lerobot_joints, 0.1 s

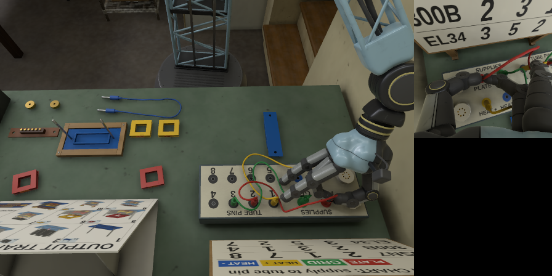R joints -24 77 22 53 109 -46 -8, 943 445 95, 54 -15 -83, -15 -99 9, 1, tips 0 -14 157, 30 106 172, 0 10 160, -30 105 172. Torso joints 702. Camera 1130 192 678, -48 -7 -88, -11 99 -2
{"j1.pos": -24.0, "j2.pos": 77.1, "j3.pos": 22.4, "j4.pos": 53.3, "j5.pos": 108.6, "j6.pos": -45.5, "j7.pos": -7.5, "grip.pos": 1, "thumb_x.pos": 0.0, "thumb_y.pos": -14.2, "thumb_z.pos": 157.0, "index_x.pos": 30.3, "index_y.pos": 105.6, "index_z.pos": 171.6, "middle_x.pos": 0.0, "middle_y.pos": 10.1, "middle_z.pos": 159.6, "ring_x.pos": -30.3, "ring_y.pos": 104.7, "ring_z.pos": 171.6, "t1.pos": 701.8}

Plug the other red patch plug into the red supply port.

{"j1.pos": -24.1, "j2.pos": 78.5, "j3.pos": 22.3, "j4.pos": 51.9, "j5.pos": 108.6, "j6.pos": -45.7, "j7.pos": -8.1, "grip.pos": 0, "thumb_x.pos": 0.0, "thumb_y.pos": 4.0, "thumb_z.pos": 146.0, "index_x.pos": 30.3, "index_y.pos": 103.3, "index_z.pos": 173.1, "middle_x.pos": 0.0, "middle_y.pos": -18.3, "middle_z.pos": 139.4, "ring_x.pos": -30.3, "ring_y.pos": 97.8, "ring_z.pos": 174.9, "t1.pos": 701.3}
